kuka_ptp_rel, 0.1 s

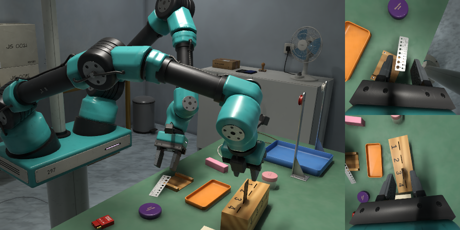R joints -14 66 44 11 71 94, 803 -11 163, -5 50 -86, 99 12 1, 36. L joints -12 42 117 61 17 56, 504 31 68, 15 -59 -79, -97 -25 0, 44. Camera 1127 -753 560, -58 76 -31, 79 61 2

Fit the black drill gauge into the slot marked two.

R: PTP_REL {A1 0.03, A2 0.09, A3 -0.13, A4 0.00, A5 0.04, A6 -0.02}
L: PTP_REL {A1 0.00, A2 0.09, A3 -0.04, A4 0.12, A5 -0.02, A6 -0.12}
